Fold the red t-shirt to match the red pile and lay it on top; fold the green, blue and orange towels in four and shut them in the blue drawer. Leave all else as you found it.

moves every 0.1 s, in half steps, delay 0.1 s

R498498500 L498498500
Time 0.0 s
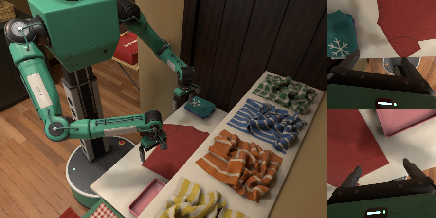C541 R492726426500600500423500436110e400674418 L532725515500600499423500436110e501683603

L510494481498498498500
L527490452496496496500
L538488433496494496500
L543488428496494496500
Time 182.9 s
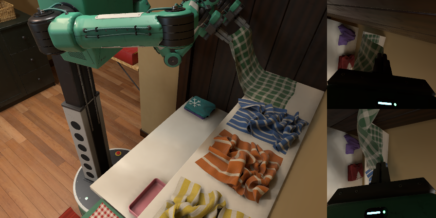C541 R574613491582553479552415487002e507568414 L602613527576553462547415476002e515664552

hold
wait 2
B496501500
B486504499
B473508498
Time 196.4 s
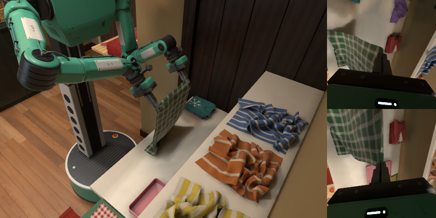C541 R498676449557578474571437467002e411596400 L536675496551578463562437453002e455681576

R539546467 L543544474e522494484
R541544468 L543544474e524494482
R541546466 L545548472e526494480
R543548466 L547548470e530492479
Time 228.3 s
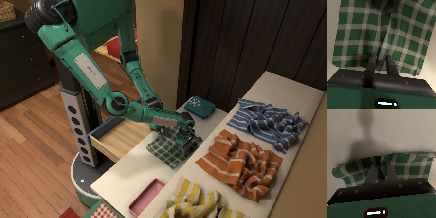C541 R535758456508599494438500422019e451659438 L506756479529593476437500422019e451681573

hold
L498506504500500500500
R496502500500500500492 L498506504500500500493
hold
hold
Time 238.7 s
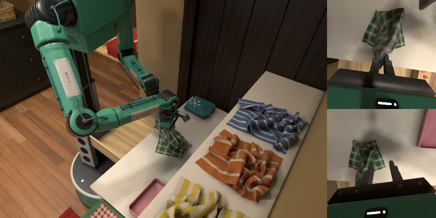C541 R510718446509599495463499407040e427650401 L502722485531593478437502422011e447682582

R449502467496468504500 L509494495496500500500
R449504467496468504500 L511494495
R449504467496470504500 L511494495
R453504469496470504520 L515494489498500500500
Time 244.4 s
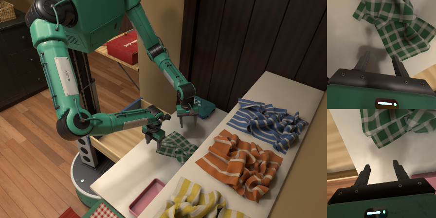C541 R492739450498600501578502438060e427647397 L536733481511599488401512505060e493670573

R510504517502500502500 L478516524507530507500
R508504517 L475516526507532507500
R509504515 L475514526507532507500
R509504515502500500500 L475514526509530507500
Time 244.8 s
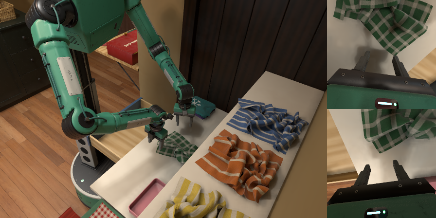C541 R494741453497600502578503438060e429648400 L532737486504600492405506529060e495669577

R511504515 L475516528509530507500
R511504515502500502500 L475516526509530507500
R509504515 L477516526507530507500
R509502515 L477516526507532507500
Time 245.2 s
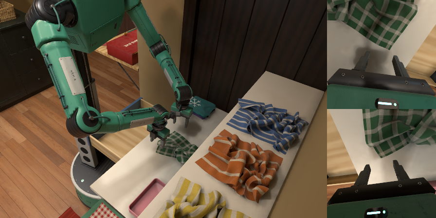C541 R497742457496600503578505438060e432649403 L527741492498600499414499551060e496668579

R509502515 L478514524507528507500
R505502511500500502500 L485506515506518505500
L495500506
hold
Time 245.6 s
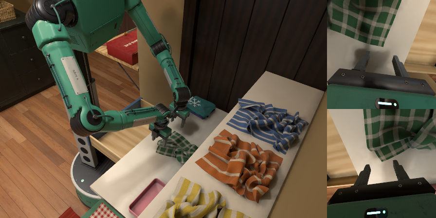C541 R498743458495600503578506438060e434650405 L524743495495600503422494563060e497668580

hold
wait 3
R496498502 L498496500
hold
hold
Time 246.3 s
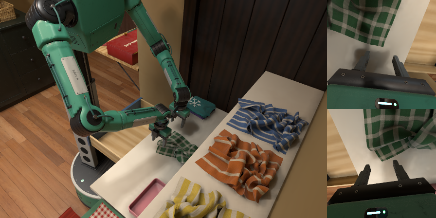C541 R498743458495600503578506438060e434650404 L524743495495600503422494562060e497668580

hold
R493516509502500502500 L484518499502500502500
R486536519504500504500 L468536495504500504500
R484542523506500505500 L463542492504500504500
R486540521504500502500e508514523 L469540493504500504500
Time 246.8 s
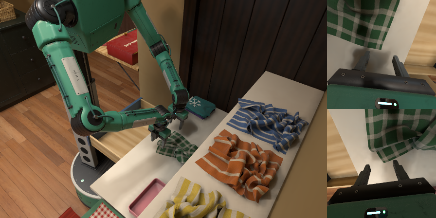C541 R496748461493600505578509438060e434653408 L520748494493600505422491562060e494669577

R489540515502500502500 L478538498
R495538508 L490532501
R498522502 L498518502
L500504502
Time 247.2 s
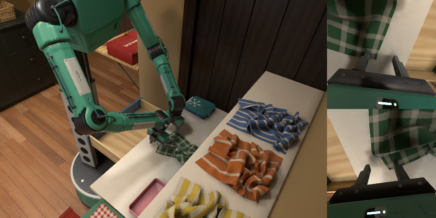C541 R494757463491599507578511438060e435656412 L516756493491599507422489562060e492670573

hold
hold
R498502502 L498500502
R498504502 L498504502
R498504502
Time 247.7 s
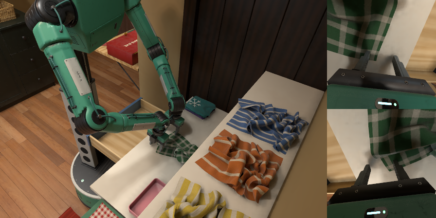C541 R494757463492599506578511438060e435656412 L516756493492599506422489562060e492670573

hold
hold
R484504501 L495504512
R470506501 L490504525
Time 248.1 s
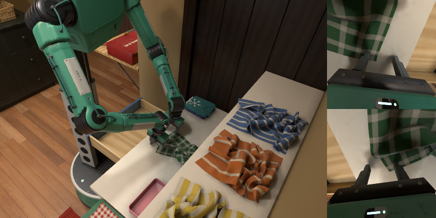C541 R494757463492600506578510438060e434656412 L516756494492600506422490562060e492670574

R451506504 L482504539
R437506508 L477504548
R431506510 L473504554
R431506512 L471504554
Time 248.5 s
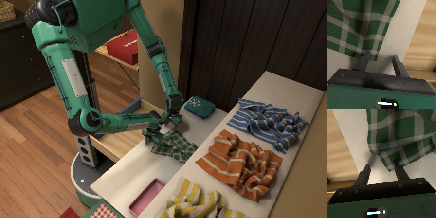C541 R483757464493600506578509438061e427656408 L512756503492600506422491562061e490671584

R436506516500500502500 L469504549502500500500
R444506517498500498500 L470506541498500496500
R458510516491500489500 L475510532491498487500
R473514514482500480500 L478514522484498478500
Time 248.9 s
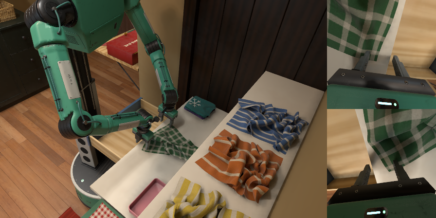C541 R473757467496600504578506438061e419658406 L507757510496600503422495562061e486672596

R479516514478500474500 L480514516478500474500
R481514514479502472500e478520520 L482514516479500472500
R481514512479502472500 L485514515479500472500
R483514510477500472500 L485516513479500472500
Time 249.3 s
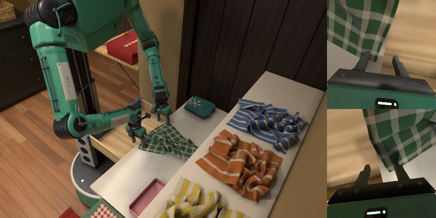C541 R469760470516598487576479439061e414663411 L504759513517598487423521561061e478672608

R485514509477500472500 L487516513479500470500
R487514509479500472500 L487514513479500470500
R487514509479500472500 L487514511479500472500
R485512511477500472500 L489514509477500472500
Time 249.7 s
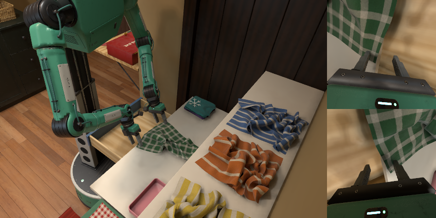C541 R467762472538588470568452445061e409668418 L502761515538588470431548554061e466673615

R487512509479500472500 L489514509477500470500
R489512505480500474500e494520538 L489512509481500472500
R489508505487500485500 L487508509489500485500
R491506505495500493500 L491506507497500494500
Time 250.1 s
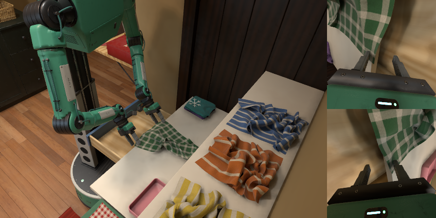C541 R465763473554572456556430456061e407673426 L500762516555572457444570544061e453674618

L495506506
hold
L496504504502500502500
hold
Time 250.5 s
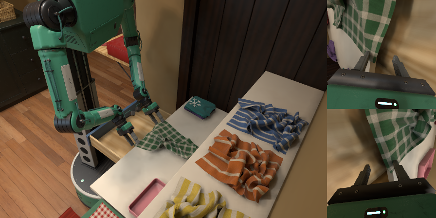C541 R465763474556570455555428457061e407673427 L499762517556570455445571544061e452674618

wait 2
R498498498 L500498500
R500490496502500502484 L504492498502500502484
R505486492 L507486495
R505488494502500502482 L507486495500500500471
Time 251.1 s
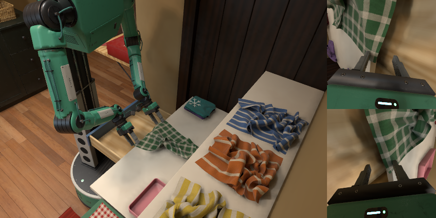C541 R466762473555570455555429456045e407672425 L500761516555571456445571544048e453674618

R507488495 L505488494
R507490493500500500484 L507486493500500500485
R509488495 L507488493
R507488495 L507490495
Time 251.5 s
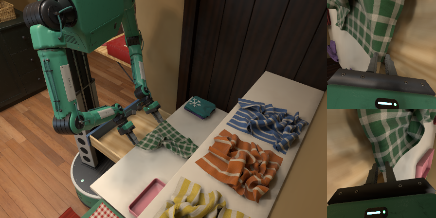C541 R467760472555571456556429456015e407671423 L502759515555571456445571544015e455673618

hold
R500498498 L500496500
hold
R498498500500500500493 L498498500500500500485
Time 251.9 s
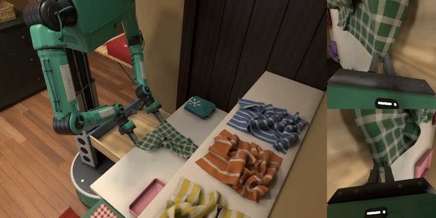C541 R468759471555571456556429456015e408671422 L503757514555571456444571544015e455673618

R498500500500500500493 L498500500
R500500500500500500495
hold
hold
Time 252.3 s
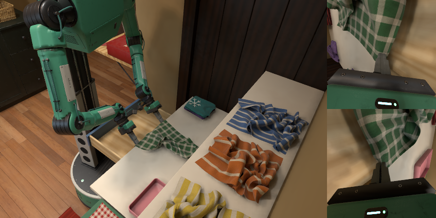C541 R468758471555571456556429456002e408671422 L502758514555571456444570544000e455673618

hold
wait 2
R498502500 L493482505498500498540
L487466509498500496540
L487472509497500494540
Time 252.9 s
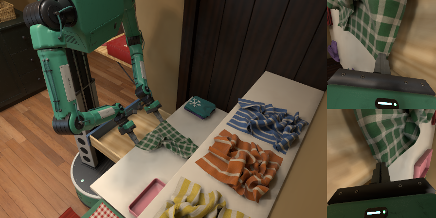C541 R468758471555571456555429456002e407671423 L502755515556570455445571544008e454672621

L493490505495500493537
L494516503493500491500
L496534502491500489500
L503534494493500491500
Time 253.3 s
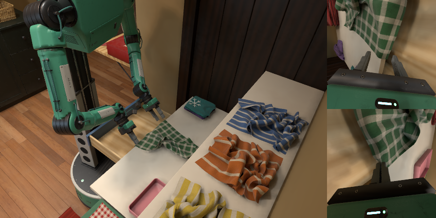C541 R468758471555571456555429456002e407671423 L500756516560565452449576540056e448673620

L511528487495500493500
L511526489496500496500
L504524498
L491512507
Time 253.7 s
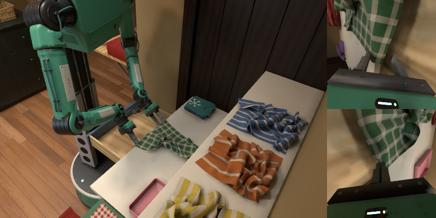C541 R468758471555571456556429456002e408671422 L502762514562560450453580538056e447675614

L483504514
hold
L493504505
hold
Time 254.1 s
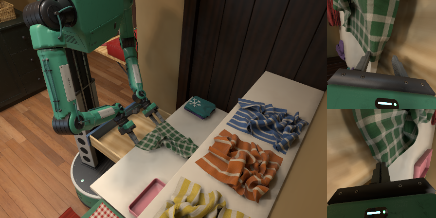C541 R468758471555571456555429456002e408671423 L500763515563560450453580537057e445675615

hold
hold
R490486499
R482470498
R480466498
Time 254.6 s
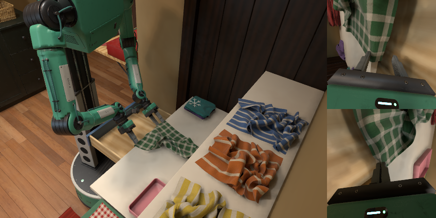C541 R466755471555571456556430456002e406670420 L500763515563560450453580537057e445675615

R480470500e494492483
R480472500
R482474502
R488486501
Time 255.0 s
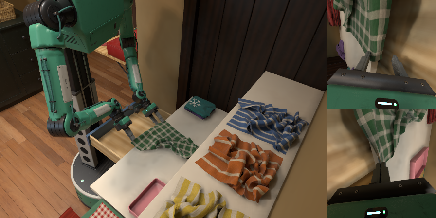C541 R462749471555571456556430456002e404669417 L500763515563560450453580537057e445675615

R494496499
hold
hold
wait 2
L500502502502500500495
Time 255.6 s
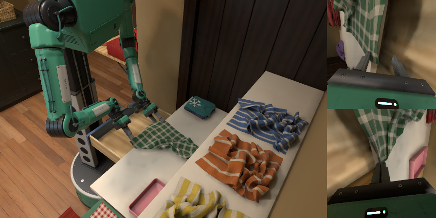C541 R462749471555571456556430456002e404668417 L500763515563560450453580537057e445675615

L502498500502500500486
L502498500
L502500502502500504490
L502498500
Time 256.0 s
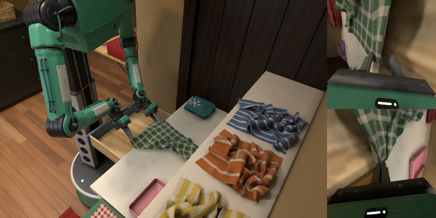C541 R462749471555571456556430456002e404668417 L501761515563559449454581537035e446675616

L502500502504500502490
L504498500e514500501
L502500500502498502489e512500499
L504496500
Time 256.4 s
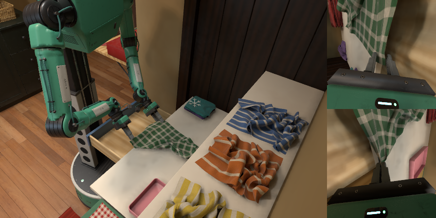C541 R462749471555571456556430456002e404668417 L502759514563559449454581537016e447675616

L502500502504500502484
L502496500
L498506504
hold
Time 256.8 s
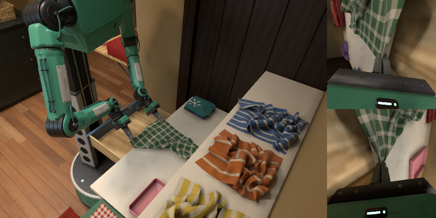C541 R462749471555571456556430456002e404668417 L503756513563559450454581537002e448674617

hold
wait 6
R512518501495500493500 L489500509
R522538500491500487500 L485490511
R520536504489500485500 L489490507
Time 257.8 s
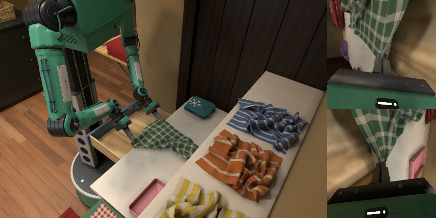C541 R464753471558567453552425458002e405670421 L502756514562560450453580538002e448674618

R509526507489500487528
R497516508493500491500
R491510505498500498540
R491510505500500500532
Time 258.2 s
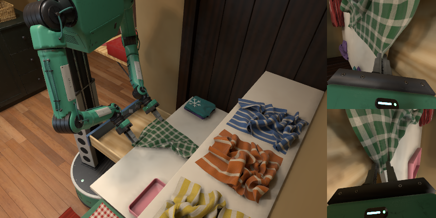C541 R465757472562560450547420463042e405673427 L501755514562561450453580538002e448674619

R491510507
R493508505
R496506504
hold
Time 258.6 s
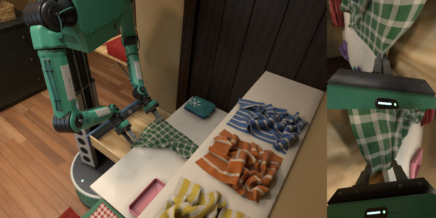C541 R464759473562560450547420463056e405674428 L501755514562561450453580538002e448674619

hold
hold
hold
hold
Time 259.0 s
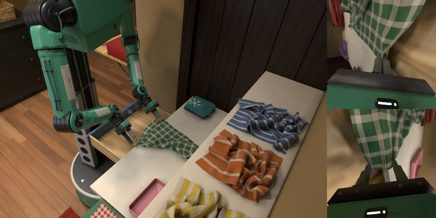C541 R464759473562560450547420463056e405674428 L501755514562561450453580538002e448674619

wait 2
R498500500
hold
R500500502502500502540e508498497
R503500506507500509540
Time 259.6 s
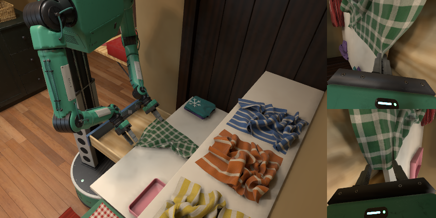C541 R464760473562561450548421462057e405674428 L501755514562561450453580538002e448674619

R507502513511500513534
R507514513511500513500
R505524511509500511500
R501534506
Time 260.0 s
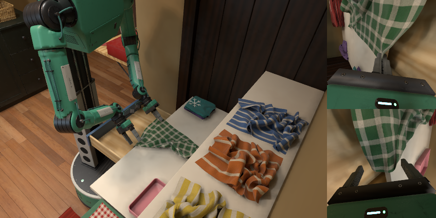C541 R465762475556569455554428457100e407673428 L501755514562561450453580538002e448674619

R502534498
R511520491
R522506484
R528504475e519492486
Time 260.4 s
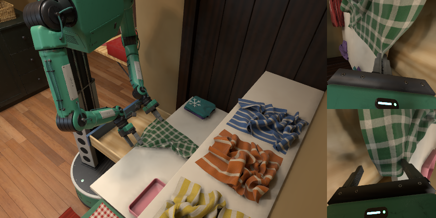C541 R468767475556570455555429456101e408674430 L501755514562560450453580538002e448674619

R533504469e522490482
R535504469e518490484
R531504473e515490485
R516504483
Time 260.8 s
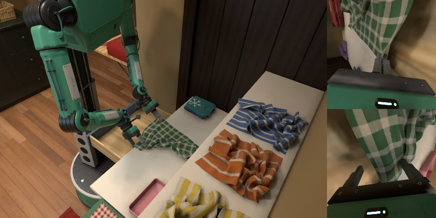C541 R475767469556570455555428457101e412672427 L501755514562561450453580538002e448674619

hold
hold
R498500496
R498486496
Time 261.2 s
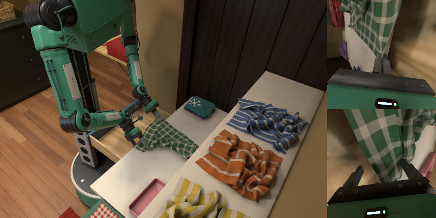C541 R476767467556570455555429457101e413672427 L501755514562560450453580538002e448674619

R494470497502500502460
R476466500495500493500
R460472500489500485500
R458484496486500483500
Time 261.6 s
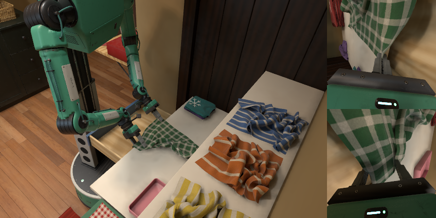C541 R472761467559566453551425459061e409671424 L501755514562561450453580538002e448674619

R470496495488500483500
R486516497491500489500
R492530501
R489522509
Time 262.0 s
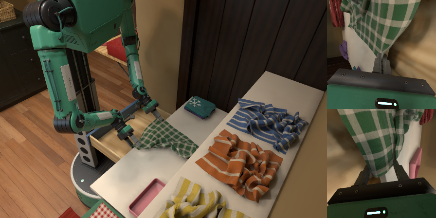C541 R468764466564558449545418465061e406674428 L501755514562561450453580538002e448674619

R481506514500500500497e499504510
R474504518
R476506516
R483506510
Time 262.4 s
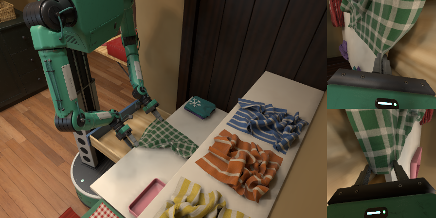C541 R465764469564556448544417465059e406675430 L501755514562560450453580538002e448674619

hold
hold
hold
hold
R496508502507500509507
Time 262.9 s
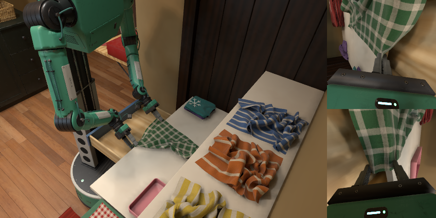C541 R464764470565556448544417465059e405675431 L501755514562561450453580538002e448674619

R498512504513500515520
R502514500514500517500
R506508497513500515513
R507510495511500513500
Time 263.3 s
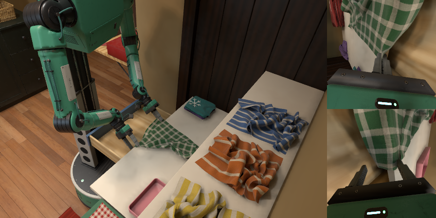C541 R464767470558567453552426459092e406673427 L501755514562561450453580538002e448674619

R515504491507500509513
R517508486
R526506482502500502500
R528504481e521492490
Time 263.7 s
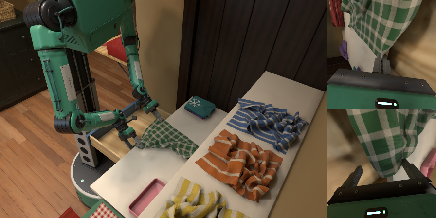C541 R469767467555570455555429456105e408672426 L501755514562561450453580538002e448674619

R532504475
R535504473
R533502473
R518490484504498504500
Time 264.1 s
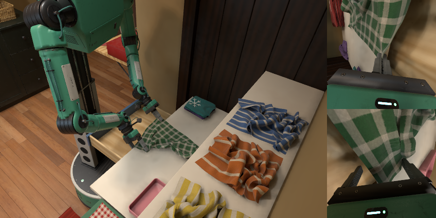C541 R477767462556570455555428456105e412671424 L501755514562561450453580538002e448674619

R503476494
R491460505504500504500
R483452512504500504500
R476452518e494488479
